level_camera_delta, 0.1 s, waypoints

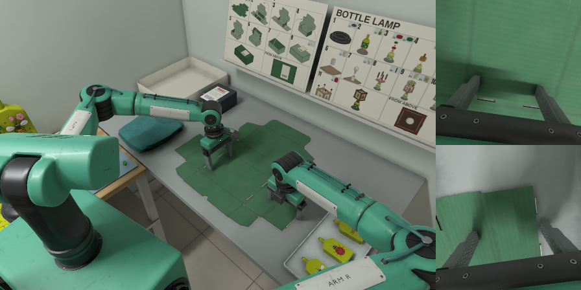R 173 822 595, 6 99 11, 70 4 -72, 100. L -35 822 812, 10 99 -10, -71 0 -70, 91. Base. Camera 837, -4 67 74, 100 5 0

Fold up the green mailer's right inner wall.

R490470510500500501499 L501514500500500499499 B500500500
